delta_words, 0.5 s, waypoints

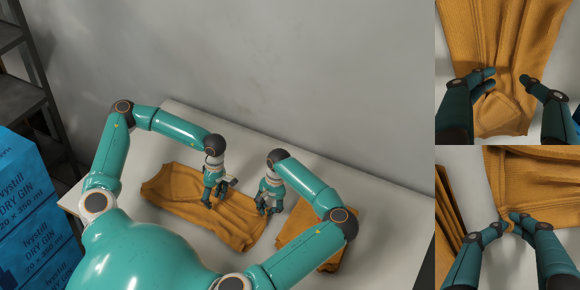R 103 1299 1019, -12 99 -2, -80 -9 59, 0, tips 0 -5 145, 12 10 147, -12 12 145. L -72 1277 1054, -5 99 -9, -56 -10 -82, 40, tips 0 29 145, 12 -28 147, -12 -28 147. Camera 1327, -3 70 72, 100 5 0

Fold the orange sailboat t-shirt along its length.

R right 0 tipaway 0t500527482i500474486m500480490 L right 1 up 20 near 15 tipaway 2 ccw 13 tipright 2 open 1t500500500i500500500m500500500
